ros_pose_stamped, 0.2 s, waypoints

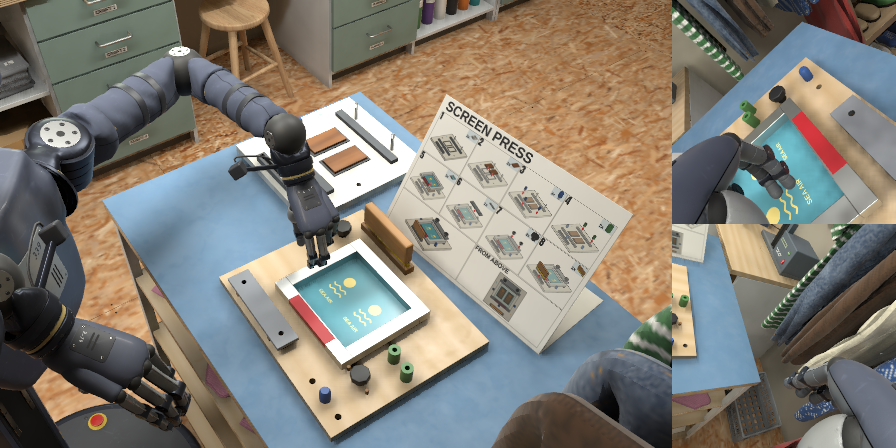R 362 -201 1200, 0 0 -100, 100 0 0, 96, tips 15 -12 123, 21 106 124, 4 106 125, -13 107 122, -28 104 102. L 480 257 960, 0 1 -100, -61 80 0, 41, tips 15 -19 125, 23 -75 126, 7 -75 126, -10 -40 66, -21 -39 59. Base. Camera 659 -585 1933, -10 68 -72, 99 15 0
right_pose: {position: {x: 0.3617, y: -0.2005, z: 1.1998}, orientation: {x: 0.707, y: 0.707, z: 0.000, w: 0.000}}
right_gripper: {position: 0.0960}
right_thumb: {thumb_x: 0.0149, thumb_y: -0.0121, thumb_z: 0.1231}
right_index: {index_x: 0.0211, index_y: 0.1057, index_z: 0.1242}
right_middle: {middle_x: 0.0039, middle_y: 0.1063, middle_z: 0.1253}
right_ring: {ring_x: -0.0125, ring_y: 0.1067, ring_z: 0.1216}
right_little: {little_x: -0.0281, little_y: 0.1044, little_z: 0.1022}
left_pose: {position: {x: 0.4802, y: 0.2567, z: 0.9602}, orientation: {x: -0.320, y: 0.947, z: 0.003, w: 0.001}}
left_gripper: {position: 0.0412}
left_thumb: {thumb_x: 0.0148, thumb_y: -0.0186, thumb_z: 0.1247}
left_index: {index_x: 0.0234, index_y: -0.0749, index_z: 0.1258}
left_middle: {middle_x: 0.0066, middle_y: -0.0746, middle_z: 0.1257}
left_ring: {ring_x: -0.0097, ring_y: -0.0400, ring_z: 0.0660}
left_little: {little_x: -0.0212, little_y: -0.0386, little_z: 0.0592}
base: {forward: 0.0000, left: 0.0000, turn_left: 0.000}

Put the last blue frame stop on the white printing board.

right_pose: {position: {x: 0.3618, y: -0.2009, z: 1.1992}, orientation: {x: 0.707, y: 0.707, z: 0.000, w: 0.000}}
right_thumb: {thumb_x: 0.0149, thumb_y: -0.0120, thumb_z: 0.1231}
left_pose: {position: {x: 0.4960, y: 0.2031, z: 0.9580}, orientation: {x: -0.320, y: 0.947, z: 0.002, w: 0.001}}
left_thumb: {thumb_x: 0.0149, thumb_y: -0.0180, thumb_z: 0.1247}
left_index: {index_x: 0.0234, index_y: -0.0750, index_z: 0.1258}
left_middle: {middle_x: 0.0066, middle_y: -0.0747, middle_z: 0.1256}
left_ring: {ring_x: -0.0098, ring_y: -0.0402, ring_z: 0.0654}
left_little: {little_x: -0.0206, little_y: -0.0388, little_z: 0.0586}
